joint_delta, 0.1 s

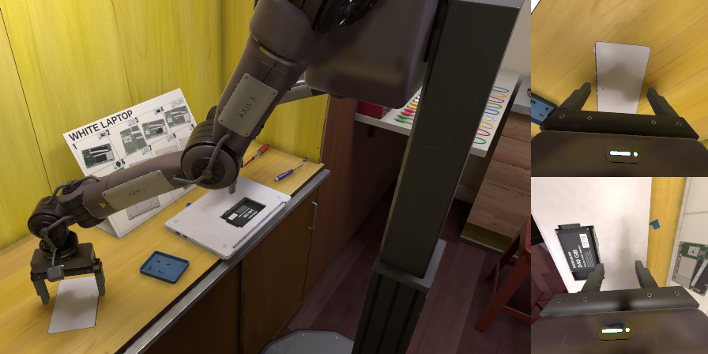R joints 21 11 -38 64 -54 -64 -3, 440 -79 831, 0 0 -100, 100 -2 0, 56. L joints 23 5 26 43 14 -64 -84, 488 398 789, 0 0 -100, 71 71 0, 103. Torso joints 937. Base. Camera -160 725 1501, 42 -73 -54, -85 -52 5

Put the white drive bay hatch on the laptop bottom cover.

R500500500501500500500500 L518510504445487536509500 B500500500
